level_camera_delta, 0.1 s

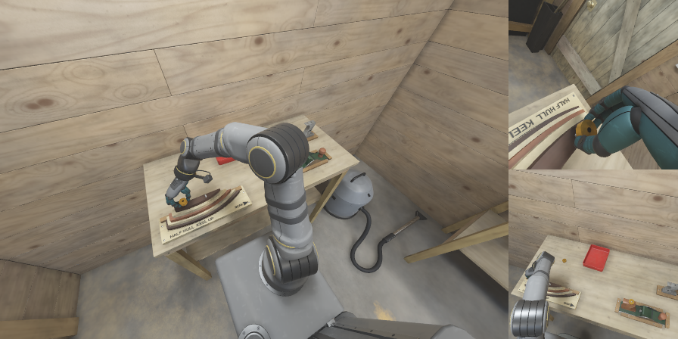R -258 547 298, -1 100 1, -77 0 -63, 21, tips 13 21 105, 18 55 106, 4 54 105. Base. Camera 1554, 0 77 63, 100 0 0

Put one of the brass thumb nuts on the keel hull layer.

R500501500500500500485t501510498i500495499m500496499
